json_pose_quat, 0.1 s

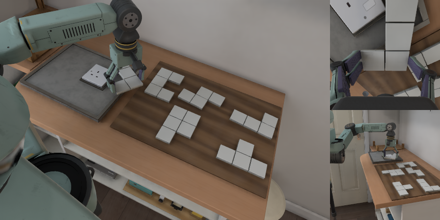R 640 175 62, -1 -1 -100, 91 -42 -1, 98. Base. Camera 185 -197 644, 57 27 -77, 54 -84 11
{"arm": {"position": [0.640, 0.175, 0.062], "rotation": [0.001, -0.843, -0.538, 0.007], "gripper": 0.098}, "base": [0.000, 0.000, 0.000]}

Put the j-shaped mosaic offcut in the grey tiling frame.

{"arm": {"position": [0.667, 0.204, 0.059], "rotation": [0.002, -0.759, -0.652, 0.002], "gripper": 0.089}}
